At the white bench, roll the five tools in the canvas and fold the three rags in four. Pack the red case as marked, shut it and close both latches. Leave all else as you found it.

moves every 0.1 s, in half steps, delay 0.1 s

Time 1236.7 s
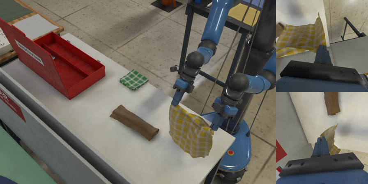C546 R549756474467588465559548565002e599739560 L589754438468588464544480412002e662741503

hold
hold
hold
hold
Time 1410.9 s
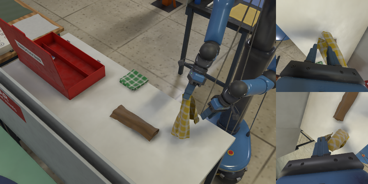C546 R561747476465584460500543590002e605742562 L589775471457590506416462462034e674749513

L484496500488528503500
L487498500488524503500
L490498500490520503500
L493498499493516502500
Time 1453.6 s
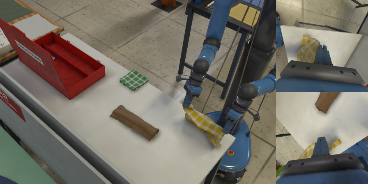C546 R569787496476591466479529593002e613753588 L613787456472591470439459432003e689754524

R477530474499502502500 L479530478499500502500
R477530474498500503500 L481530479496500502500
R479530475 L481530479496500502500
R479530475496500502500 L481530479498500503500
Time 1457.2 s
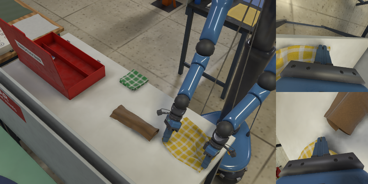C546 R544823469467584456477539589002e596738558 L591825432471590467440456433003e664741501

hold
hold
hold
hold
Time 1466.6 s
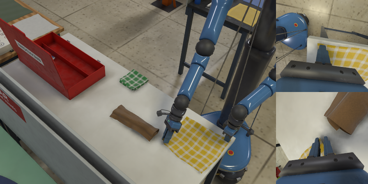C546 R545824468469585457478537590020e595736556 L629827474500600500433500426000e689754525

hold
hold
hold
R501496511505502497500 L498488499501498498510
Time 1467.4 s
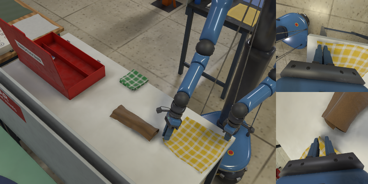C546 R545819472471588462484534593022e596739560 L628820472500600500433500426015e689754524

R520478523507524482509 L479478475500500500506
R520484523507526482500 L475482467
R518486522507526482503 L475484467501500498505
R518484522507528482500 L474482469
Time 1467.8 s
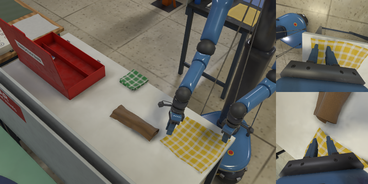C546 R549813477477593472506530595034e598741563 L623815466501600500433500426032e684753520

R520482523507528482500 L474482472500500500505
R521486525507526482500 L476486473
R521490525508526483504 L478488473
R520498523510528485500 L482494475
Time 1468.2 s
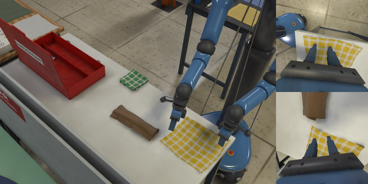C546 R554810482485597480530523593038e599742564 L617812460501600501433501426037e677750513

R518506522511528486500 L483500476500500500503
R518510522514528486500 L482502478
R518510519513528487503 L482504478
R518508519510526488500 L483502479
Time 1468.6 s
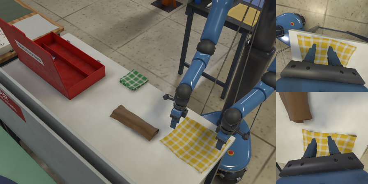C546 R558811487493599492551511585041e598741563 L613812455501600501433501426040e672747508

R518508519510522488500 L487500482
R513506516510518490500 L490502487
R510502513508514493500 L492502488499500502503
R505500507502508497500 L495500493
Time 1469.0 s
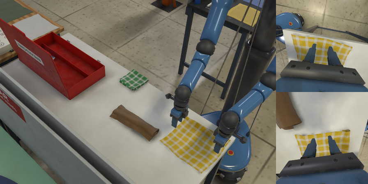C546 R561813491500600500565500576041e597740561 L610812451501600501433501426040e669745505

R502500501
hold
hold
hold
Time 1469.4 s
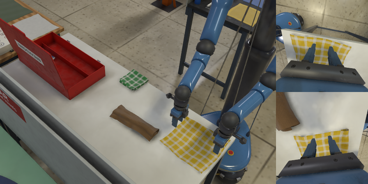C546 R562813491501600500567499574041e597740561 L610812450501600500433501426043e668744504

hold
hold
hold
R498500499
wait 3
R504508501 L500510500
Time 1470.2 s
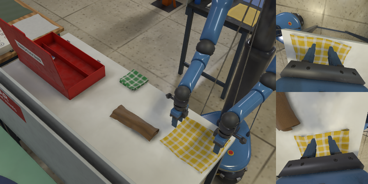C546 R561813491501600500567499575041e597740561 L610812450501600500433501426043e668744504

R509518502 L501522498
R512528502500502500500 L502530497
R513532500 L501536496
R513534500 L501540498
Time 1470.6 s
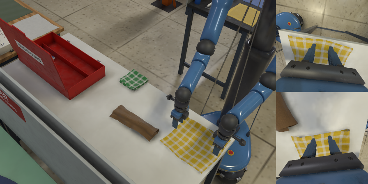C546 R563817491501600500567499574041e597740561 L610817450501600500433501426043e667744503

R510536500 L501538498
R504530501 L500530500
R502520501 L500520500499502502500
R500510500 L502510501
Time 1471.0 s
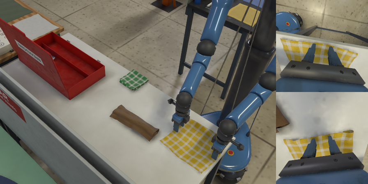C546 R565825491501600500567499574041e597738559 L610825449501600500433501426043e666742501

hold
hold
hold
L500500500
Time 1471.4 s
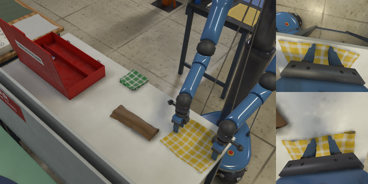C546 R565826491501600500567499574041e597738558 L610826450500600500433500426043e666742501

R502502501 L500504500
R502504501 L500506500
L500506500500500500497
R500504500500500500494 L500508500500500500491
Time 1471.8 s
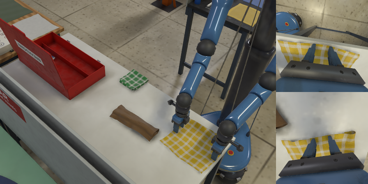C546 R565826491500600500567500574041e597738558 L610827449500600500433500426043e665742501

R500506500
L500506500
R500508500
L500508500500500500503
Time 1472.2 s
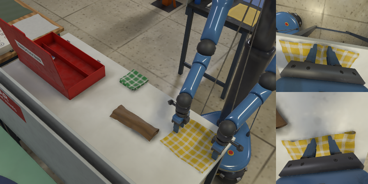C546 R565826491500600500567500574041e597738558 L610827449500600500433500426034e665742501

hold
R500506500
hold
R500506500500500500495 L502508501501500498492
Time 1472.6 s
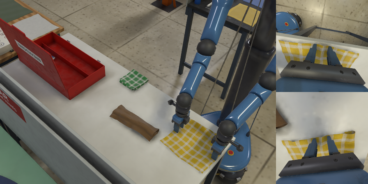C546 R565826491500600500567500574035e597738558 L610827449500600500433500426037e665742501

hold
R500508503
L502506501
R499508502501500498494 L502508501500500500496
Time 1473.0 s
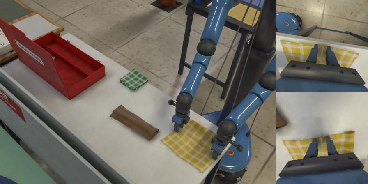C546 R565826491500600500567500574030e597738558 L610827449500600500433500426029e665742501

hold
hold
R502506501
R502506501500500500495 L502508501500500500494
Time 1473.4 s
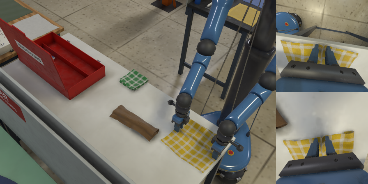C546 R565826491500600500567500574024e597737557 L610827449500600500433500426025e665742501

hold
R499508502500500500495 L502508501501500498495
hold
R500508503501500498495 L500508500500500500495
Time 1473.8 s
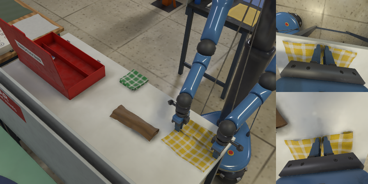C546 R565826491500600500567500574015e597738558 L610827450500600500433500426015e665742501

hold
R499506502500500500496 L500508500500500500496
hold
R500508500501500498495
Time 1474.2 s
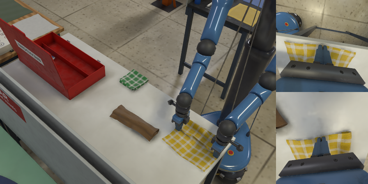C546 R565826491500600500567500574003e597738558 L610827449500600499433500426004e665742501

hold
hold
hold
hold
R500508500500500500500
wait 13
L502510501
hold
L502508501
hold
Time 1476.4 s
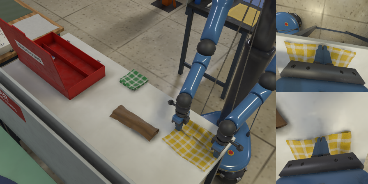C546 R565826491500600500567500574002e597737557 L610827450500600499433499426004e665742501

L500508500501500498495
hold
hold
hold
hold
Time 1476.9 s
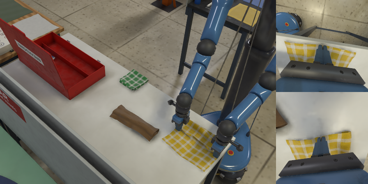C546 R565826491500600500567500574002e597737557 L610827449500600499433500426004e665742501

hold
L502510501
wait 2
R500494503499502502500 L500496500500500503500
R502480504498504503500 L497480500499502504500
R502462504496506505500 L494460498498506503500
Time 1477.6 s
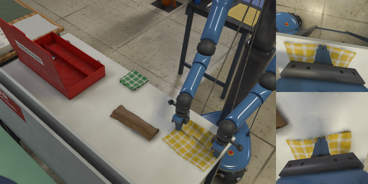C546 R565826492500600500568500574002e598739559 L610826450500600499432499426003e666742502

R502450507496506505500 L493448499495508503500
R503448510495506503500 L494446501495506506500
R503448510493508505500 L492448501495506506500
R500450513495510506500 L483452499495510506500
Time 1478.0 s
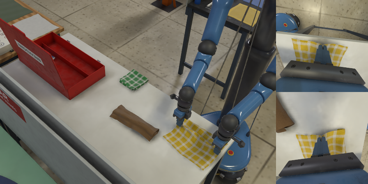C546 R565816493497600496571505570002e601744566 L609816449496600496429495429003e669745505

R496454515497512507500 L476454498495512506500
R493458515495514506500 L470456499495514506500
R492460519494514508500 L466458501494514508500
R491458521495516509500 L466458501493514509500
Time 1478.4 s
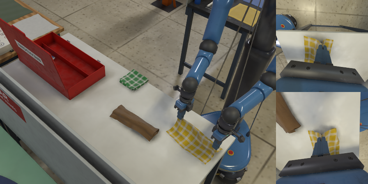C546 R565805496491599493577512563002e604747573 L604806449491599493424488436003e669745506

R493458522495516509500 L466456501494516511500
R494458521494516508500 L466456501495516509500
R492458519494516508500 L466458501494516508500
R488466521495516509500 L462466503494516508500
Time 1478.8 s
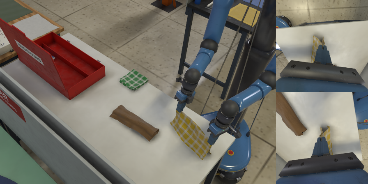C546 R563796500483598489583520553002e607750578 L596796449483598490418480446003e667745506

R487472520495516509500 L456472503495518509500
R487480523495518509500 L451478507495518509500
R486486524495520509500 L448486507495518509500
R487490523497518507500 L450488508498518509500
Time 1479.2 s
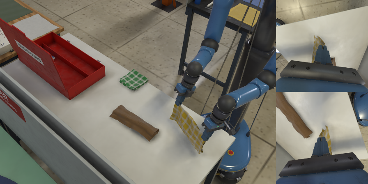C546 R560789505475596488587527541002e609751582 L586789450475596489413473459003e664743505

R487490520498516506500 L455490508498518509500
R489490517499514507500 L463492504497514507500
R493494512499512504500 L472492503498510503500
L485496503499506502500
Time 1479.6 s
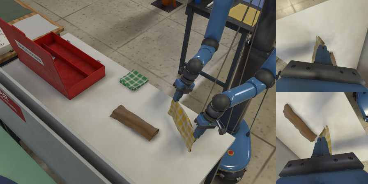C546 R557787510469594490590533529002e610752585 L576787451468594490410467471003e659740504

R500498503499502502500 L496498502
hold
hold
R500500500
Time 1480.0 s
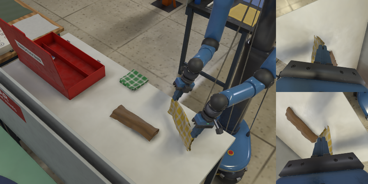C546 R557787511467594490590534526002e610752586 L574787452467594491410466473003e658739504

hold
hold
hold
hold
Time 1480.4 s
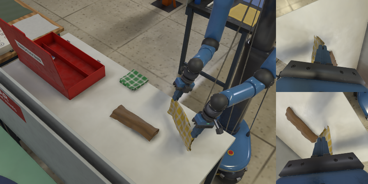C546 R557787511467594490590534526002e610752586 L574787452467594491410466473003e658739504

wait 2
R500502500 L500500500
R503510500 L503510500
R504522501 L504522501
R509532502 L509532502499502502500
R513536503 L513536503
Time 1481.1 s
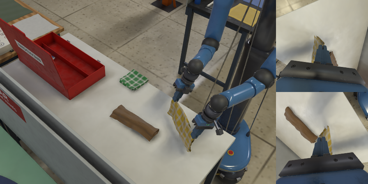C546 R557789511467594490590534526002e611752586 L575789452467594491410466473003e659740504

R521532506502498501500 L519532505499500502500
R527530508500498503500 L527528508498500503500
R531526509499500504500 L531524509499500504500
R532524511499500504500 L532524511499500504500
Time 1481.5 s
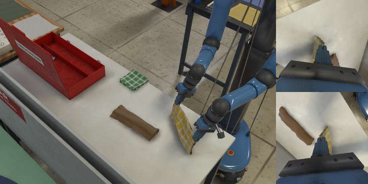C546 R562797512466594490590535527002e613753590 L579797453466593490410464474003e663743506

R531524509498500503500 L531526509499500504500
R528528510498500503500 L528530510499500504500
R527530508499500504500 L527530508499500504500
R527530508499500504500 L527530508498500503500
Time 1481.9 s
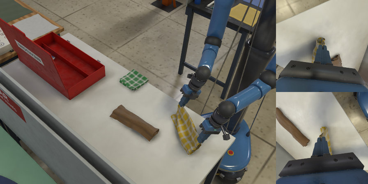C546 R568803514463592489589538526002e616754595 L586803455463592489412461474003e671747510

R528530507498500503500 L528530507498500503500
R528532510499500502500 L528532507
R527530508499500502500 L527530508500500503500
R527530508499500502500 L527530508
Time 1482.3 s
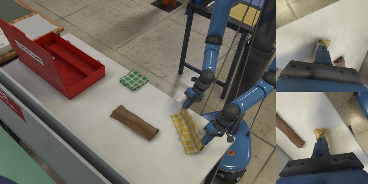C546 R574810516461591489588541526002e618755599 L592810457461591488412459474003e676750514

R527532508500500503500 L527532508499500502500
R526530506 L527532508498500503500
R527530508499500502500 L527532508
R527530508 L527530508500500503500
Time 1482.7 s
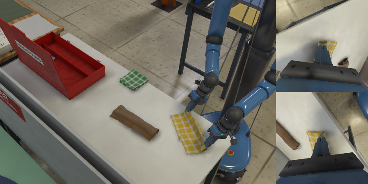C546 R580817517459591488587542526002e620755602 L598817459459590488413457475003e682752517

R528528510 L528528510
R527522508 L528522507
R522518507 L523516506
R517514504 L516512505
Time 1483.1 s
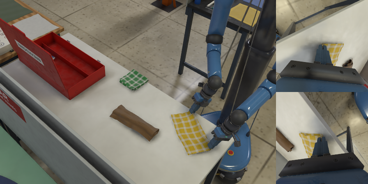C546 R586823519459590488587543526002e620755604 L604823460458590488414456475003e686753520

R509506502
L503502500
R500500500 L500500500
hold
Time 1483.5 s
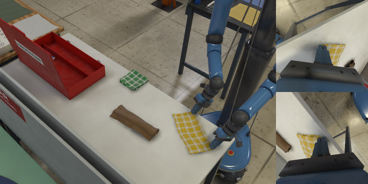C546 R589825520459590488587543526002e620755605 L606825461458590488414456475003e687753521

hold
hold
R500500500500500503515 L500500500500500500515
hold
hold
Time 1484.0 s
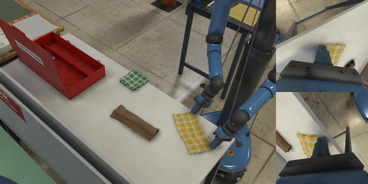C546 R589825520458590488586544526002e620755605 L606825461458590488414456475003e687753521

hold
hold
hold
hold
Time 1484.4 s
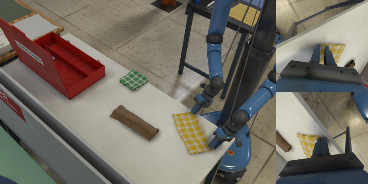C546 R589825520458590488586544526007e620755605 L606825461458590488414456475017e687753521

R502500501
hold
hold
R509494505501500496500 L509492502501500496503
R518486507502500491505 L516484505502500491505
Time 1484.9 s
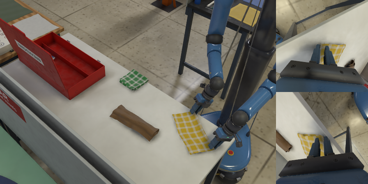C546 R589825520458590488586543526017e620755605 L606825461459590488413457475018e687753521

R522478507503500487500 L521476506503500490500
R524474509504502485500 L523472506503500487500
R516468505504502485500 L515468504503500487500
R507464501504500485500 L506464502504500485500
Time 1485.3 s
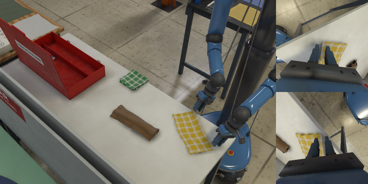C546 R594820521467594490590534526022e620755606 L611819462467594490410465474022e688754522

R501464498506500487500 L500462500506500487500
R500464500504500488500 L500464500506500487500
R502470501503500490500 L502472501504500488500
R502478501502500491500 L500478500502500491500
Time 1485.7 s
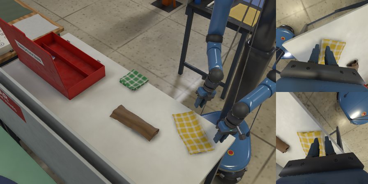C546 R594812521477597493593524527022e620755605 L611811462476597493407475473022e685753520

L502488501
R500496500
hold
hold
R491498493501492498500 L502498504501492498500
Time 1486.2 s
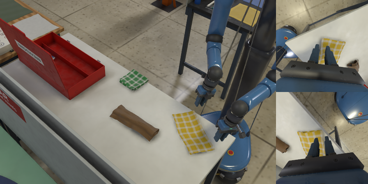C546 R594809522480598494594521527022e620755604 L611809463479598494406478473022e684753519

R481496482501484498503 L504496511501484498503
R473494476501476498500 L505494517501476498500
R469492475502470497505 L505492519502472497505
R466490473502468497500 L507492521502470497500
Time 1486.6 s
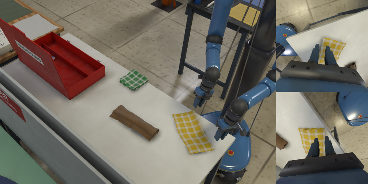C546 R591809518482598492590520538022e619755601 L612808465481598492410479462023e685753521

R466490473502470497500 L507492521501468496500
R467490471502470497500 L507492521504468495500
R467490471501468498504 L508494522504470495504
R471494472501468498500 L503496522502470497500
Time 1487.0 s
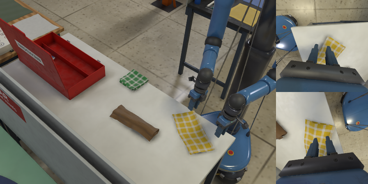C546 R583807512486599491579516559027e616754593 L614807469486599490421483441027e686753523

R474496472502470497500 L500496523502468497500
R478498470504470498500 L494498521504468498500
R482500471504468498504 L491500521505470497504
R482502471504470498500 L489502520505470497500
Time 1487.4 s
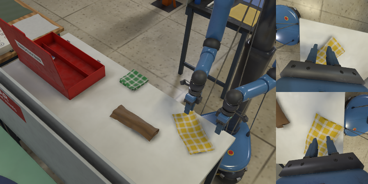C546 R577806505491599490563514577031e612752585 L613806474491599490438486423031e686754524

R484502469504470498500 L489502520504470498500
R484500469504470498500 L490502522505470497500
R484500469504470498504 L490502522505470497504
R484500472505468497500 L488502521506470499500
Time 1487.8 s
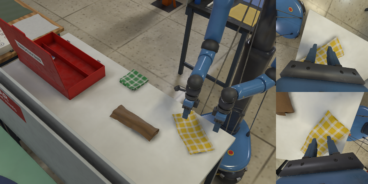C546 R573806499495600492543510590035e608749577 L611807479496600492457491410035e683753524

R484502472505468497500 L490502522506468499500
R487504472504470498500 L488504521504468498500
R488504473503470500504 L485506519504470498503
R493506477503470500500 L483508518506470499500
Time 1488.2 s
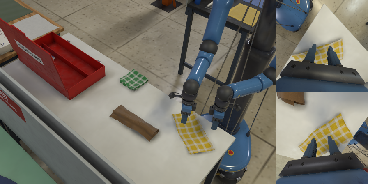C546 R570807492499600495520505598039e603745568 L608807484498600494480494402039e680752523

R496510476503470500500 L482508516504470501500
R497512478503468500500 L482510516503468500500
R497510478502468501500 L482510516503468500503
R496508479502472501500 L482510516504472501500
